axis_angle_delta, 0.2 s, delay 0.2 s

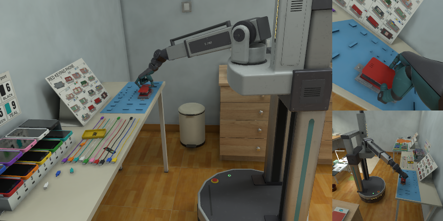R 616 -365 828, 1 8 -100, 100 -10 0, 25, tips 16 16 107, 16 79 107, 7 33 70, -8 29 64, -17 31 56. Base. Camera 301 1294 1405, 10 -91 -40, -99 -8 -7

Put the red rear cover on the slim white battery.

position: -0.1 0.0 -2.4; rotation: 0.57 0.82 0.00 1.1; gripper: 0.9; thumb: 0.0 0.5 -0.1; index: 0.1 -0.5 -0.1; middle: 0.0 0.0 0.0; ring: 0.0 0.0 -0.1; little: 0.1 0.0 0.1
base: 0.0 0.0 0.0
